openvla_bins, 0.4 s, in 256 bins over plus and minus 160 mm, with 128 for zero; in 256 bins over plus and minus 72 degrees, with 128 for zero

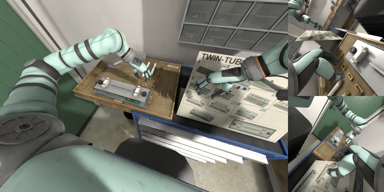R 228 -9 349, 2 57 82, -92 -32 24, 32, tips 12 17 104, 20 62 105, 5 62 105. L -9 -92 491, 9 43 90, -93 -28 23, 32, tips 13 -17 104, 20 -62 105, 5 -62 105. Base. Head 18 52. Camera 1430, -2 -57 -82

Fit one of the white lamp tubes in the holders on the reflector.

128 128 128 128 128 128 103 128 128 128 128 128 128 128 128 128 155 75 164 119 123 128 103 128 128 128 128 128 128 128 128 128 128 128 128 128 128
